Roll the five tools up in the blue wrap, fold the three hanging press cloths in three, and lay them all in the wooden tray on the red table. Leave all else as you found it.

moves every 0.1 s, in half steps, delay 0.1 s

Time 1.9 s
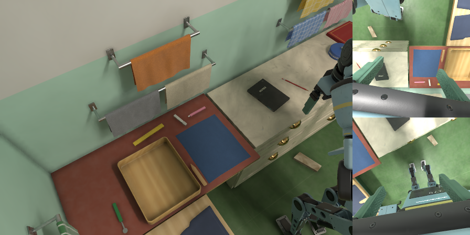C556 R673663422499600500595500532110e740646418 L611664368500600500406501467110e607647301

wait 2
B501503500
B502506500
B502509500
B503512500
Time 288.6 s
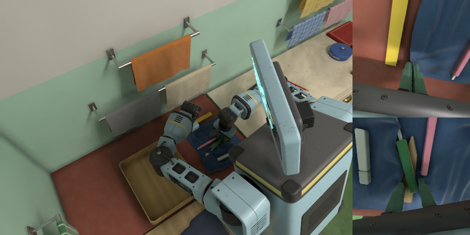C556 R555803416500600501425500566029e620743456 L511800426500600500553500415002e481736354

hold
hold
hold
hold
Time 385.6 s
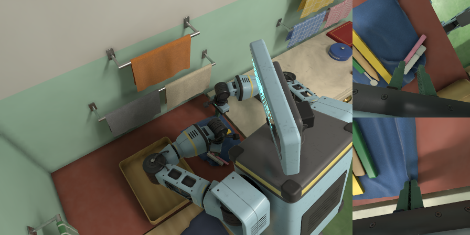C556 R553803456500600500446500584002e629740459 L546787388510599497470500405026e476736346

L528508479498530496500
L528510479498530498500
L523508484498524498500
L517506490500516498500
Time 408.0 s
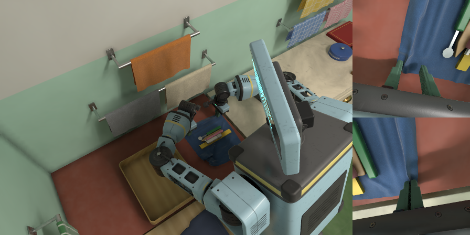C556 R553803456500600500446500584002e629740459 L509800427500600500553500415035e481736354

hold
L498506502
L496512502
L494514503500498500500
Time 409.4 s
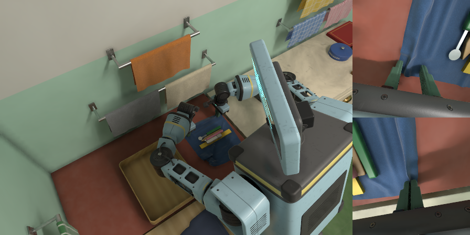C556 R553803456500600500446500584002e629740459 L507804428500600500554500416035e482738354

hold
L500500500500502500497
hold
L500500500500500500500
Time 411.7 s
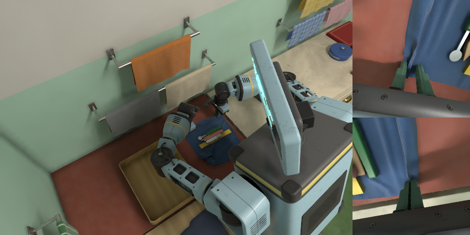C556 R553803456500600500446500584002e629740459 L507805428500600501553501415020e483738355

hold
L500506498498500500496
hold
hold
L500508498
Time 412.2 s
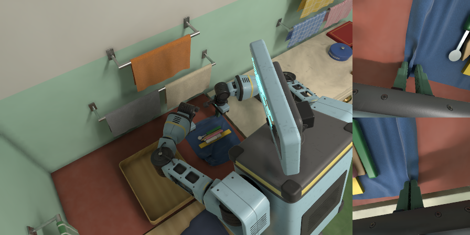C556 R553803456500600500446500584002e629740459 L507805428499600500553501415016e483738355

L500508498500500498495
hold
L500506496498500500500
hold
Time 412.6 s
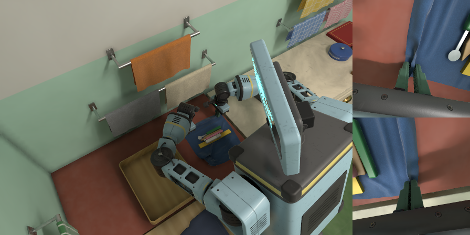C556 R553803456500600500446500584002e629740459 L507805428500600501553501415011e483739355

L500508498498500500494
L500508498500500500494
hold
L500506498
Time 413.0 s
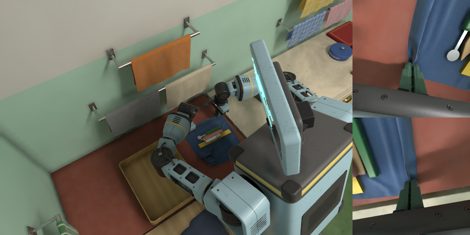C556 R553803456500600500446500584002e629740459 L507805428499600501553501415003e483738355

hold
L500508498
hold
hold
L500506498
hold
hold
L500508498
hold
hold
hold
L500506498
hold
hold
L500508498
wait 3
L500506498
hold
hold
L500508498
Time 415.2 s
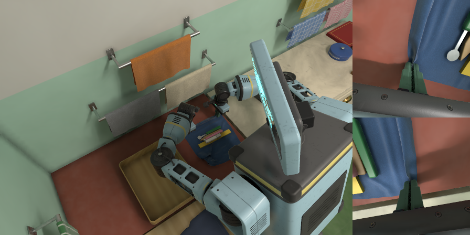C556 R553803456500600500446500584002e629740459 L507805428500600501553501415003e482738354

hold
hold
hold
L500506498
hold
hold
L500508498
hold
hold
hold
L500506498
hold
hold
L500508498
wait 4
L500506498
hold
hold
L500508498
hold
hold
hold
L500506498
hold
L500508498
hold
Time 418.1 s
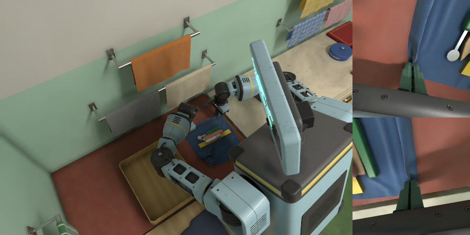C556 R553803456500600500446500584002e629740459 L507805428499600501553501415003e482738354

hold
R500496500 L500500496498500498500
R502490498 L501490494
R504484496 L501478492
R505480492500502500500 L503470490498500500500
R507478487 L505470486
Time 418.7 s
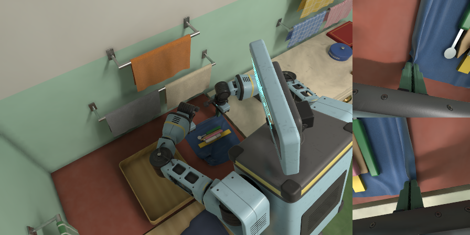C556 R553800455500600500447500585002e630739460 L508802426500600500553500415002e481737354

R509476485 L509470485
R511474483 L511472483
R513474483 L512474481
R514476479 L514476479
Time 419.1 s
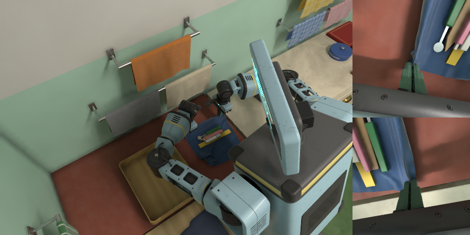C556 R555795452500600500447500585002e632737460 L510795423500600499553499415002e478734351

R514478477 L514478477
R516480477 L514480477
R518482474 L516482475
R518486472 L518486472
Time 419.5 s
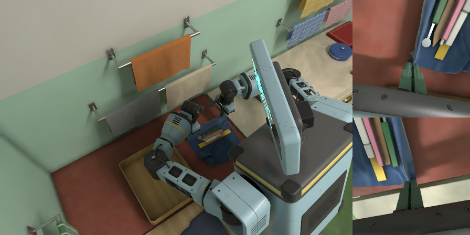C556 R558790447500600500447500585002e633736461 L512791418500600499553499415002e476733349

R518488472 L518488472
R518492472 L518492472
R518496472 L518496472
R518504472 L518504472
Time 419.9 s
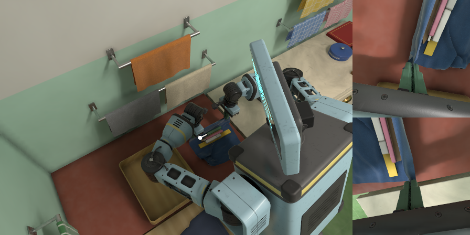C556 R562787440500600500447500585002e636736461 L517788411500600500553500415002e474733346

R518510472 L518508472
R518514472 L518514472
R518516474 L516516473
R516518477e508504499 L514518475
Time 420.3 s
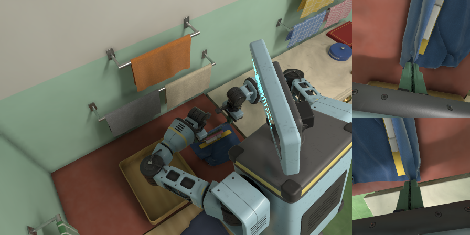C556 R566790434500600500447500585002e638738461 L521790405500600499553499415002e473735343

R514520479 L514520479
R512522479 L514524481
R512526481 L512526481
R509522487 L509522485
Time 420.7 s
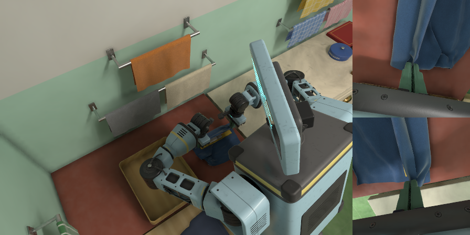C556 R569794430500600500447500585002e639740460 L523794401500600499553499415002e473737342

R505516492 L505516492
R502508496 L502508496
hold
hold
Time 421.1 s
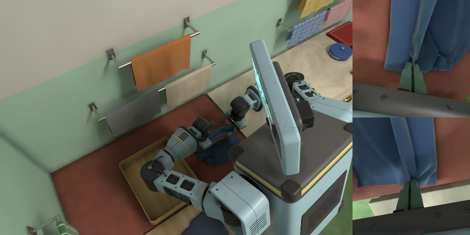C556 R570797428500600500447500585002e640742459 L525798399501600499553499415002e473739340

hold
R502504498 L502504498
R504508496 L504508496
R505512492 L505510492
R507512491 L505510492
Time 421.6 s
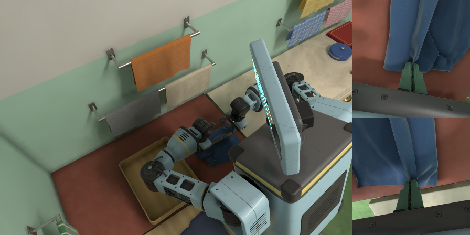C556 R571798427500600500447500585002e640743459 L525799398501600499553499415002e473740340

R505510494 L503510494502500502500
R504508496 L502508496
R502504498500498500500
hold
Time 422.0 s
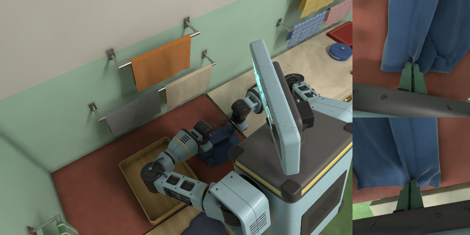C556 R572800426500600500447500585002e641744459 L526801397500600500553500415002e473741339

hold
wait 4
R502500500502502500510 L502500498500500500508
R502496498502502500519 L502496498498500500518
R504482496 L502482496
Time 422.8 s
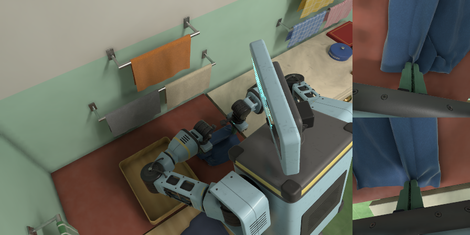C556 R572800425500600501447500585015e641744459 L526801396500600500553500415014e474741339

R503468494500500500505 L504466496500500500505
R505464490 L507462489
R504468482500500500503 L511466485
R509476467 L520476476
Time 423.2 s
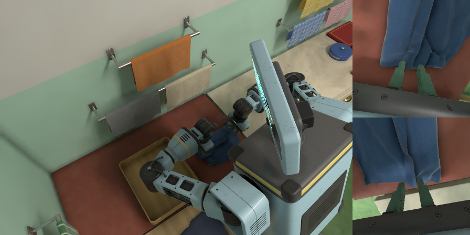C556 R573795424500600501447499585026e640742459 L527795395500600500553500415025e473739339

R514486453500500500504 L527484466500500500504
R517492444 L533490461
R515496442 L535496461
R512508449 L531508467
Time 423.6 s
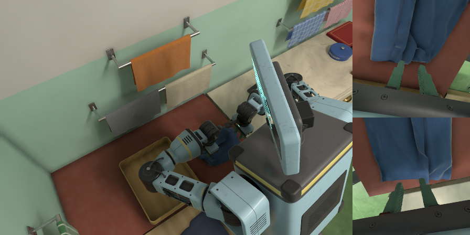C556 R575791414500600501447499585033e637743459 L532791388500600500553500415029e472738339

R508518457 L524518474
R505522469 L515522483
R504520480 L509522489
R501512492 L506514495
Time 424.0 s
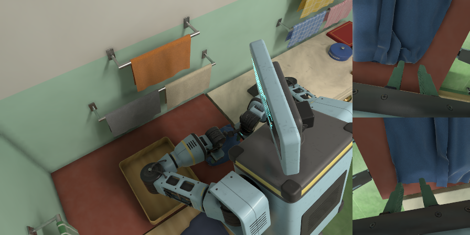C556 R578795404500600501447499585033e633748456 L538794382500600500553500415029e474742338

hold
R500502500
hold
hold
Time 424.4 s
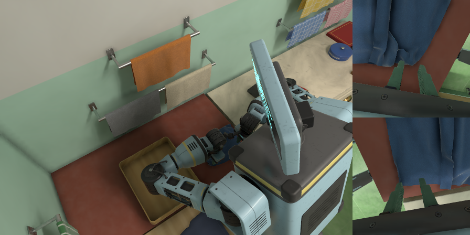C556 R578796404500600501447499585033e633749456 L538795382500600500553500415029e474743338

R502506500 L500508502
R502516498 L500516504500500500503
R504524498498498500500 L501524506
R504528498e508504497 L499528508
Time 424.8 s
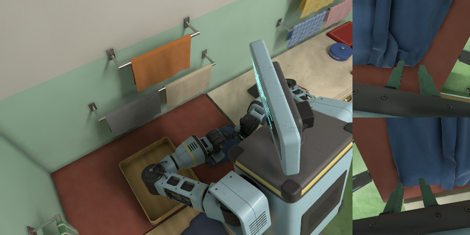C556 R578797403500600501447500585033e634750455 L539797382500600500553500415032e474743338

R504524498 L499524506
R502516498 L500516504
L500508502
R500502500
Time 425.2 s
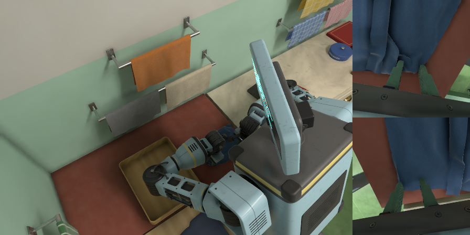C556 R579803403500600500446500584033e635751455 L538802384500600500553500415032e475746338

hold
hold
R500502500 L500502500
R500506500 L500506500
R500508500 L500508500
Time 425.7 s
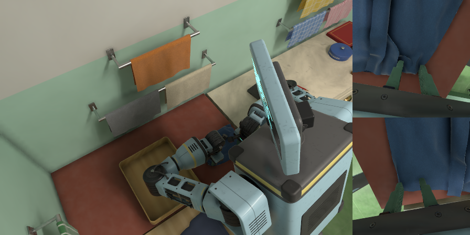C556 R579803403500600500446500584033e635751455 L538803384500600500553500415032e475746338

R500506500 L500508500
R500506500 L500508500
L500506500
R500502500
